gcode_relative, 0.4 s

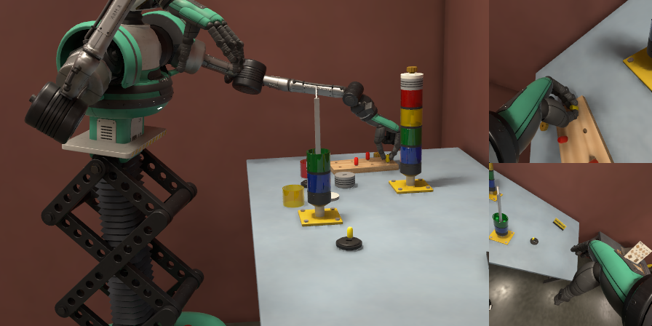R 379 -399 426, 0 0 -100, 100 0 0, 96, tips 15 -12 123, 21 106 124, 4 106 125, -13 107 122, -28 104 102. L 697 361 43, 0 0 -100, -93 -36 0, 6, tips 15 -33 124, 24 -54 125, 6 -55 125, -10 -40 66, -22 -39 59. Base. Camera 751 -1613 580, -24 93 -27, 97 23 -6

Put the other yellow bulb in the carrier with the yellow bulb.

T2 G91 G1 X-3.9 Y-9.2 Z60.0 A0.0 B0.0 C0.0 S0.0
T2 M100 (thumb) 0.8 -2.1 0.0
T2 M100 (index) -0.1 1.8 -0.7
T2 M100 (middle) 0.1 1.2 -0.6
T2 M100 (ring) 0.0 0.5 -2.6
T2 M100 (little) 0.1 -1.0 -1.3
